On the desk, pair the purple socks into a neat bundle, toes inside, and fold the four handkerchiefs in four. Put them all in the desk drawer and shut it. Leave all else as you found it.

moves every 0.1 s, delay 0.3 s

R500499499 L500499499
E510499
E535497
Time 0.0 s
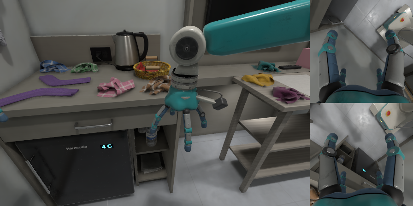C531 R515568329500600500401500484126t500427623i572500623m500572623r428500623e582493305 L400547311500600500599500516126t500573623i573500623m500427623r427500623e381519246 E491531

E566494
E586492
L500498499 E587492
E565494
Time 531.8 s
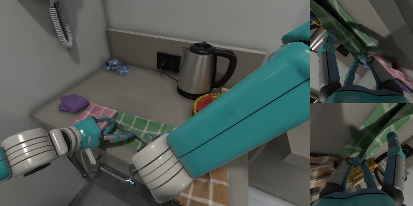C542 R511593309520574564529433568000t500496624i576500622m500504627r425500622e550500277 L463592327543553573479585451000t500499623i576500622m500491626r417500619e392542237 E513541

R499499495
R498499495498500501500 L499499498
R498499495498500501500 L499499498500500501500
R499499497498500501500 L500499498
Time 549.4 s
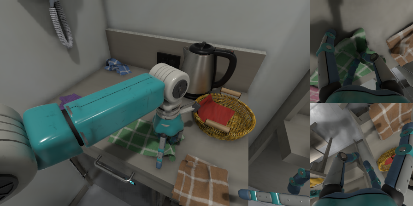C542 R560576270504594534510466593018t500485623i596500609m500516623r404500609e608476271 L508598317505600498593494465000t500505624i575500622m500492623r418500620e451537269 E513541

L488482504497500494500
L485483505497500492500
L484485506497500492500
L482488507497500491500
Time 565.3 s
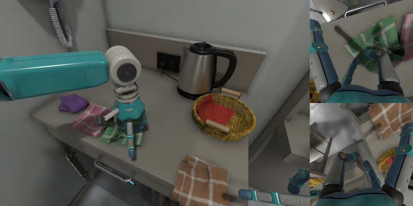C542 R560576270504594534510466593018t500485623i596500609m500516623r404500609e608476271 L480592324500600500401500488016t500515623i596500608m500486623r407500611e418527288 E513541

L500506500501496500500
L500504500
L500501499500499500500
hold
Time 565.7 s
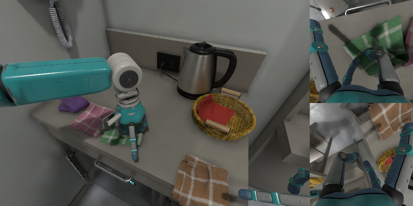C542 R560576270504594534510466593018t500485623i596500609m500516623r404500609e608476271 L481596325500600500402500482016t500515623i596500608m500486623r407500611e420528287 E513541

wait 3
L500499500
L500500500
hold
L500500499
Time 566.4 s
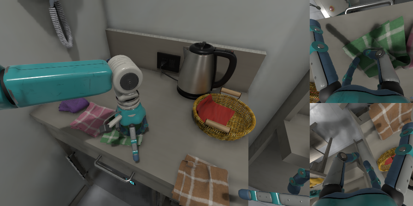C542 R560576270504594534510466593018t500485623i596500609m500516623r404500609e608476271 L481597325500600500402500481016t500515623i596500608m500486623r407500611e420529286 E513541

hold
L500500499
L500500500
L500500500
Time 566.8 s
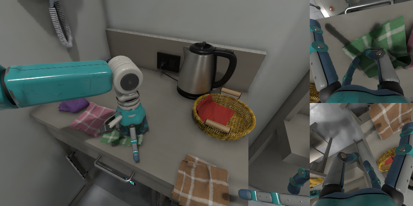C542 R560576270504594534510466593018t500485623i596500609m500516623r404500609e608476271 L481598325500600500402500481016t500515623i596500608m500486623r407500611e421529286 E513541

L500500499
hold
hold
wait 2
Lt500507500m500493500
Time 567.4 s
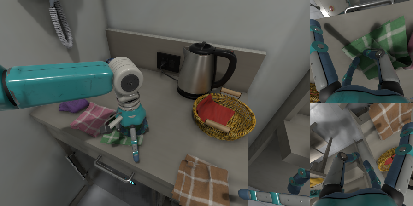C542 R560576270504594534510466593018t500485623i596500609m500516623r404500609e608476271 L481598325500600500402500481015t500515623i596500608m500486623r407500611e421529286 E513541

Lt500517500m500482500
L499500500t500528500m500470499
Lt500537498m500461497
Lt500540495m500465497
L500501499t500531494m500484500
Lt500511498m500497501
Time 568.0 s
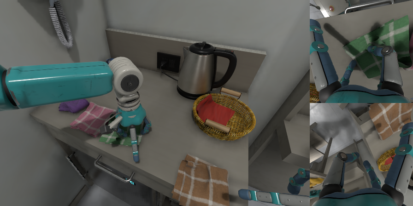C542 R560576270504594534510466593018t500485623i596500609m500516623r404500609e608476271 L481598325500600500402500481053t500534623i596500608m500467623r407500611e421529286 E513541

Lt500492503m500504502
L500500500t500486505
hold
L499502499t500492502m500503500
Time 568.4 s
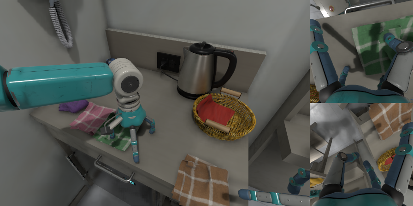C542 R560576270504594534510466593018t500485623i596500609m500516623r404500609e608476271 L481599325500600500402500481109t500566619i596500608m500444622r407500611e421529286 E513541

L500502499t500492501m500501500
L500501499t500491501
Lt500491501
L500500499
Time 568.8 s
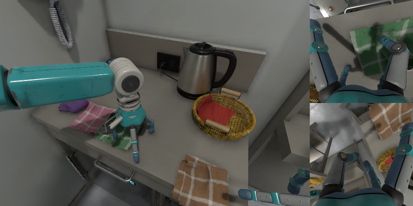C542 R560576270504594534510466593018t500485623i596500609m500516623r404500609e608476271 L481599325499600500402499481098t500558622i596500608m500447623r407500611e421529287 E513541

Lt500494501
hold
hold
L500500500
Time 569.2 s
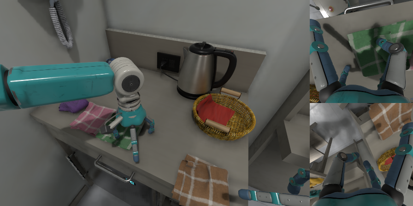C542 R560576270504594534510466593018t500485623i596500609m500516623r404500609e608476271 L481599325499600500402499481091t500551623i596500608m500447623r407500611e421529287 E513541

Lt500498500
hold
Lt500499500
Lt500500501
hold
Lt500501500
Lt500501500
hold
Lt500501500
Lt500502500
hold
Lt500502500
hold
L499501499
hold
Lt500501500
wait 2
L500500499
L501500499500500498500
L503499498500500497500
L505499497501500497500
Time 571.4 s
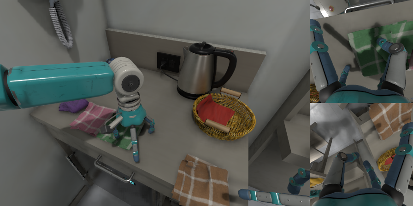C542 R560576270504594534510466593018t500485623i596500609m500516623r404500609e608476271 L481598325499600500402500481092t500553623i596500608m500447623r407500611e421529286 E513541

L508499497501500496500
L509499497500500495500t500498500
L509499497500500495500
L509499496501500495500t500497500
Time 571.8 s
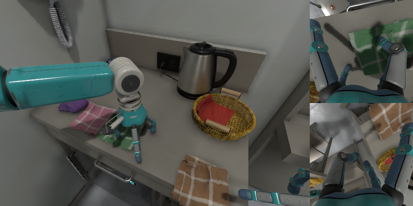C542 R560576270504594534510466593018t500485623i596500609m500516623r404500609e608476271 L483598324502600501402503481094t500555623i596500608m500447623r407500611e421529286 E513541

L510499496501500495500
L510499496501500495500t500497500
L509499497501500495500t500497501
L509499497501500495500t500497501
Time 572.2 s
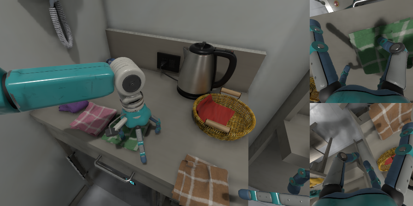C542 R560576270504594534510466593018t500485623i596500609m500516623r404500609e608476271 L486597324508600502402508481094t500555623i596500608m500447623r407500611e421530285 E513541

L508499497500500495500t500497501
L507499497500500496500
L505500498501500497500
hold
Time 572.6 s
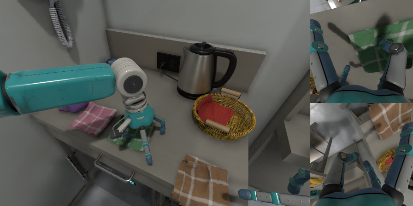C542 R560576270504594534510466593018t500485623i596500609m500516623r404500609e608476271 L491596323514599503403514481092t500553623i596500608m500447623r407500611e422531284 E513541

L501500498500500498500
hold
L500501499
Lt500499500
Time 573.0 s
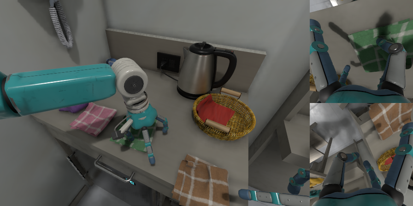C542 R560576270504594534510466593018t500485623i596500609m500516623r404500609e608476271 L492596322516599504403517482091t500552623i596500608m500447623r407500611e422531284 E513541

Lt500501500
L500498500500500500500t500501500
L500496499
L501494499500499499500
L502493499
L505493499
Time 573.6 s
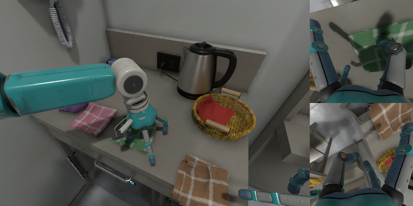C542 R560576270504594534510466593018t500485623i596500609m500516623r404500609e608476271 L492596322517599503403517482091t500552623i596500608m500447623r407500611e422531284 E513541

L508495499500500499500
L510498499
L511499498
L511499498
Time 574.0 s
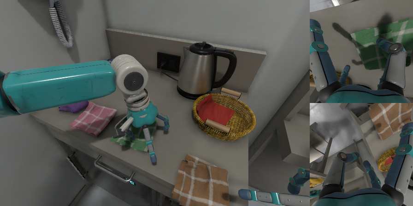C542 R560576270504594534510466593018t500485623i596500609m500516623r404500609e608476271 L494594322517598503403518481091t500552623i596500608m500447623r407500611e422531284 E513541

L511498499
L508498499
hold
hold
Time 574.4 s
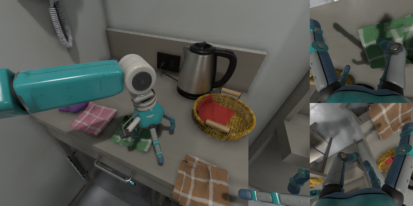C542 R560576270504594534510466593018t500485623i596500609m500516623r404500609e608476271 L498594321518598503404518481091t500552623i596500608m500447623r407500611e426531284 E513541

L500499500
hold
hold
hold
L498500499
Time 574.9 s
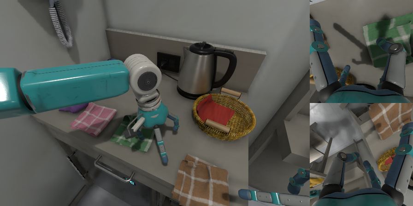C542 R560576270504594534510466593018t500485623i596500609m500516623r404500609e608476271 L500594321518598503404518481091t500552623i596500608m500447623r407500611e428531285 E513541

L496501499
L495502500500500501500
L494502500
L492501500
L491501500
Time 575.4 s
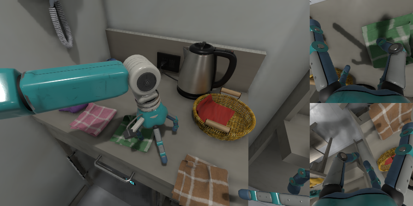C542 R560576270504594534510466593018t500485623i596500609m500516623r404500609e608476271 L500594321518598503404518481091t500552623i596500608m500447623r407500611e427531285 E513541

L491500500
L490499500
L490499500
L491499500
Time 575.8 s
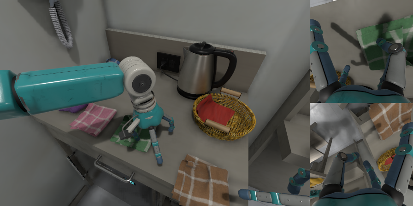C542 R560576270504594534510466593018t500485623i596500609m500516623r404500609e608476271 L497595322517598503403517481091t500552623i596500608m500447623r407500611e425531284 E513541

L491499501
L491498501
L491498500
L491499500
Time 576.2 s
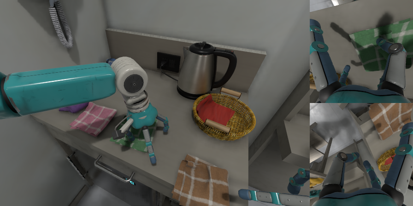C542 R560576270504594534510466593018t500485623i596500609m500516623r404500609e608476271 L492595322517598503403518481091t500552623i596500608m500447623r407500611e421531284 E513541

L493499500
L496498500
L498498500
hold
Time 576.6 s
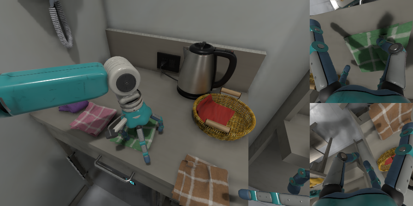C542 R560576270504594534510466593018t500485623i596500609m500516623r404500609e608476271 L488595322517598503403517481091t500552623i596500608m500447623r407500611e418531283 E513541

hold
L498499500
L496499500
L494499501500501500500
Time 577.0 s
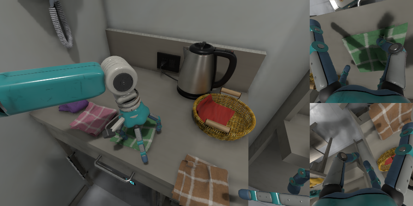C542 R560576270504594534510466593018t500485623i596500609m500516623r404500609e608476271 L487595323517598503403518481091t500552623i596500608m500447623r407500611e417531283 E513541

L493499501
L492499501
L491499501
L491499502
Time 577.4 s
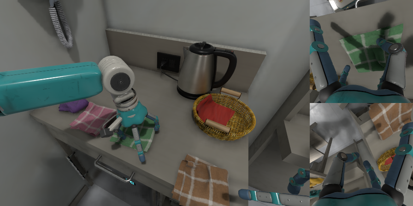C542 R560576270504594534510466593018t500485623i596500609m500516623r404500609e608476271 L485595323517598503403517482091t500552623i596500608m500447623r407500611e416531283 E513541

L491499502
L491499502
L490499502
L491498501
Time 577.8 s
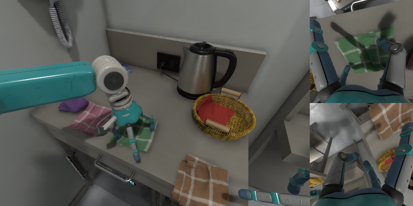C542 R560576270504594534510466593018t500485623i596500609m500516623r404500609e608476271 L482595324517598503403518481091t500552623i596500608m500447623r407500611e413531283 E513541

L492497501
L493496502
L493495502
L495494502
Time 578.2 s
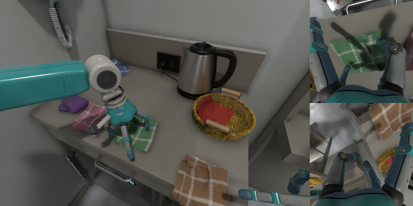C542 R560576270504594534510466593018t500485623i596500609m500516623r404500609e608476271 L478595325517598503403518482091t500552623i596500608m500447623r407500611e410530282 E513541

L496493501
L497492501
L498493500
hold
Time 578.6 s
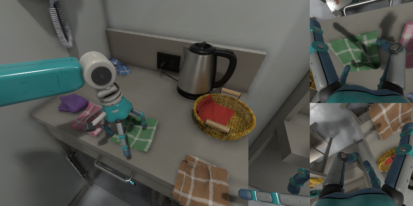C542 R560576270504594534510466593018t500485623i596500609m500516623r404500609e608476271 L475594326517598503403517482091t500552623i596500608m500447623r407500611e408529283 E513541

hold
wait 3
L501499501500500503500
L501499503500500505500
L500499505499500506500
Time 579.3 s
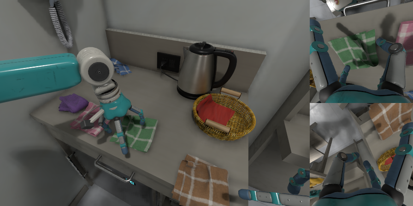C542 R560576270504594534510466593018t500485623i596500609m500516623r404500609e608476271 L474592326517598503403517482091t500552623i596500608m500447623r407500611e406529283 E513541

L500499506499500507500
L500500506499500509500
L499500505498500510500
L499501505498500511500
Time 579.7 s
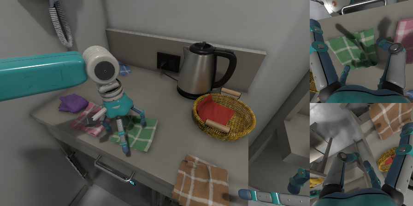C542 R560576270504594534510466593018t500485623i596500609m500516623r404500609e608476271 L475592327512599503403513482091t500552623i596500608m500447623r407500611e410528285 E513541

L498502504499500511500
L497503503499500510500
L495503502498500508500
L492502501499500505500
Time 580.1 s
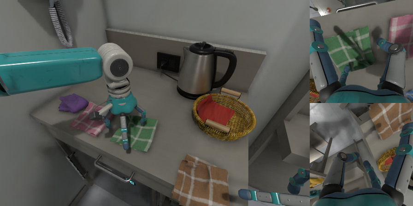C542 R560576270504594534510466593018t500485623i596500609m500516623r404500609e608476271 L474592330499600500402499481091t500552623i596500608m500447623r407500611e417525290 E513541

L490500500
L487500498
L486500496
L487499496
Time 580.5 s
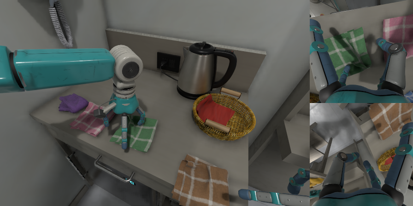C542 R560576270504594534510466593018t500485623i596500609m500516623r404500609e608476271 L471594331484599497403484482091t500552623i596500608m500447623r407500611e422524292 E513541

L487499497
L488499495
L490498494
L492499491
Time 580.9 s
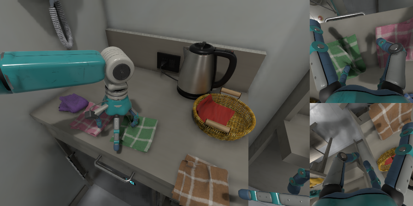C542 R560576270504594534510466593018t500485623i596500609m500516623r404500609e608476271 L466595330484599498403484482091t500552623i596500608m500447623r407500611e417525290 E513541

L493499489
L494499489
L494499488
L494499488
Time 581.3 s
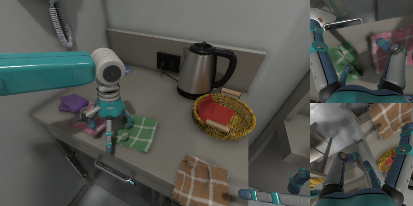C542 R560576270504594534510466593018t500485623i596500609m500516623r404500609e608476271 L462595329484599498403484481091t500552623i596500608m500447623r407500611e412525288 E513541

L494499488
L494499487
L494498488
L494498490
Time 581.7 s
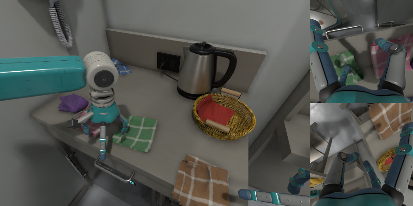C542 R560576270504594534510466593018t500485623i596500609m500516623r404500609e608476271 L459595323484599498403484481091t500552623i596500608m500447623r407500611e407526286 E513541

L494498491
L494495494
L494492496
L494492498
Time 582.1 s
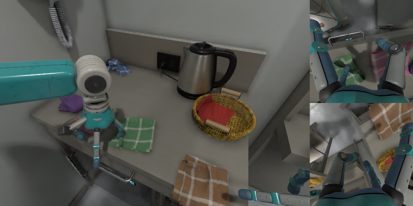C542 R560576270504594534510466593018t500485623i596500609m500516623r404500609e608476271 L456595318484599498403484482091t500552623i596500608m500447623r407500611e403527283 E513541

L496493499
L498495500
hold
hold
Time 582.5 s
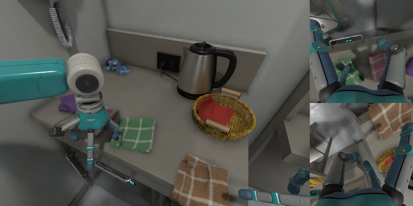C542 R560576270504594534510466593018t500485623i596500609m500516623r404500609e608476271 L453592316484599498403484481091t500552623i596500608m500447623r407500611e400526282 E513541

L500499499
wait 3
L504497503500501499500t500496500m500505500
L508495506500503498500t500488500m500512500
L512494509500504497500t500489500m500512500
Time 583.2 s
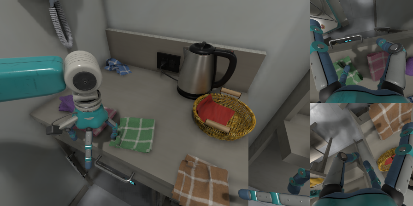C542 R560576270504594534510466593018t500485623i596500609m500516623r404500609e608476271 L453592317484599498403484481091t500552623i596500608m500447623r407500611e399526282 E513541

L515494512499505496500t500492500m500511500
L517494513499506496500t500496500m500505500
L519495512500507496500t500499500m500501500r497500497
L523497512501508496500t500495499i498500502m500507499r498500498
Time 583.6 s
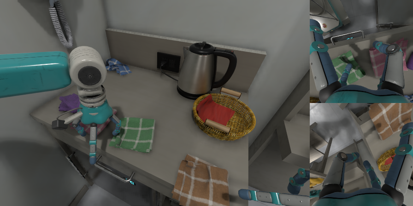C542 R560576270504594534510466593018t500485623i596500609m500516623r404500609e608476271 L457590320487599498402487486071t500542623i596500608m500457623r407500611e401525284 E513541

L525500510500509496500t500499500i501500500m500501500r497500497
L526501509500509496500t500496499i499500501m500506499r497500497
L526501509501509496500t500501500i500500499m500499500
L524502507501509497500
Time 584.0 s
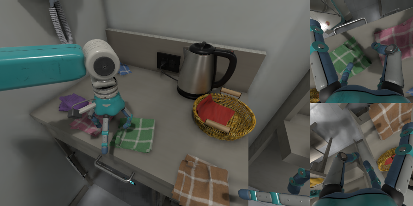C542 R560576270504594534510466593018t500485623i596500609m500516623r404500609e608476271 L467589325493600499400493498062t500538623i596500609m500463623r408500612e408524288 E513541

L521504505501508497500t500501501i503500497m500498501r495500495
L515508503500506497500i503500497
L510511501
L505512500i503500497r497500497
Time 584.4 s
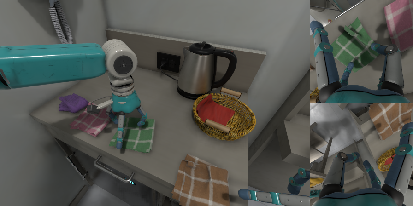C542 R560576270504594534510466593018t500485623i596500609m500516623r404500609e608476271 L478590329498600499401498511061t500538623i593500611m500463623r408500612e417524291 E513541

L503511500501500500500r497500497
L501506499
hold
hold
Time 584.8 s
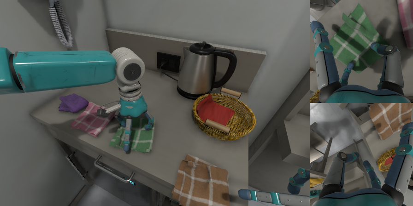C542 R560576270504594534510466593018t500485623i596500609m500516623r404500609e608476271 L482595330500600499401500515062t500538624i593500611m500462623r407500611e423524291 E513541

hold
L500500499
hold
L500501499
L500501500
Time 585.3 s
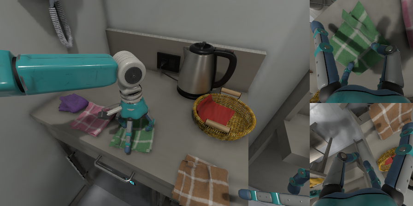C542 R560576270504594534510466593018t500485623i596500609m500516623r404500609e608476271 L482597330500600500401500515062t500538624i593500611m500463623r407500612e423525291 E513541

L500501500
L500500500
L499501499
Lt500500499
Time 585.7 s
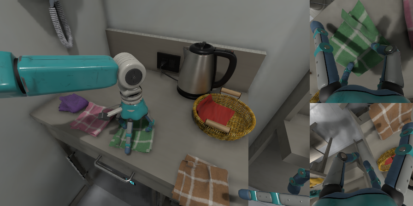C542 R560576270504594534510466593018t500485623i596500609m500516623r404500609e608476271 L482598330500600500401500515062t500538624i593500611m500463623r407500612e424525291 E513541

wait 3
L500500499m500499500
L501500498500501500500
L503500496500502500500
L505500493500503500500
L507500491500503500500t500500501
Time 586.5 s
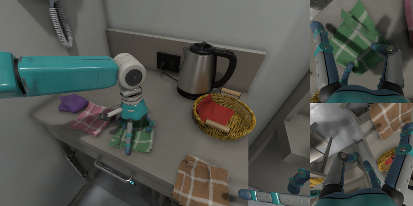C542 R560576270504594534510466593018t500485623i596500609m500516623r404500609e608476271 L482598330500600500401500515062t500538623i593500611m500463623r407500612e424525291 E513541

L508500490500504500500
L508500489500504500500
L508500489500504500500t500499500
L508500489500504500500
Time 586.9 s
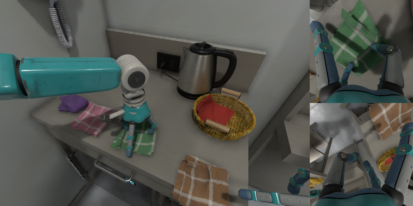C542 R560576270504594534510466593018t500485623i596500609m500516623r404500609e608476271 L484598328500600500402500519062t500538623i593500611m500463623r407500612e425526290 E513541

L507500488500504500500
L507500488499505500500
L507500489499504500500
L507500489500504500500
